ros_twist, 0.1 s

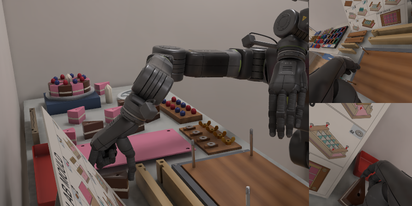R 686 -87 929, 0 0 -100, 86 -50 0, 42, tips 16 8 125, 14 87 125, 6 44 64, -10 41 57, -22 41 52. L 356 101 1014, 0 0 -100, -87 -50 0, 96, tips 15 12 123, 21 -106 124, 4 -106 125, -13 -107 122, -28 -104 102. Base. Camera 1089 675 1337, -55 -79 -28, -81 59 -7

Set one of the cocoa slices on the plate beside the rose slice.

right_twist: {linear: {x: -0.117, y: -0.123, z: 0.183}, angular: {x: 0.02, y: -0.06, z: 0.81}}
right_gripper: {position: 0.027}
right_thumb: {thumb_x: 0.000, thumb_y: 0.000, thumb_z: 0.000}
right_index: {index_x: 0.000, index_y: 0.000, index_z: 0.000}
right_middle: {middle_x: 0.000, middle_y: 0.010, middle_z: -0.006}
right_ring: {ring_x: 0.000, ring_y: 0.000, ring_z: 0.000}
right_little: {little_x: 0.000, little_y: 0.000, little_z: 0.000}
left_twist: {linear: {x: -0.002, y: 0.004, z: 0.000}, angular: {x: 0.00, y: 0.00, z: 0.00}}
left_gripper: {position: 0.096}
left_thumb: {thumb_x: 0.000, thumb_y: 0.000, thumb_z: 0.000}
left_index: {index_x: 0.000, index_y: 0.000, index_z: 0.000}
left_middle: {middle_x: 0.000, middle_y: 0.000, middle_z: 0.000}
left_ring: {ring_x: 0.000, ring_y: 0.000, ring_z: 0.000}
left_little: {little_x: 0.000, little_y: 0.000, little_z: 0.000}
cmd_vel: {linear: {x: 0.000, y: 0.000}, angular: {z: 0.00}}
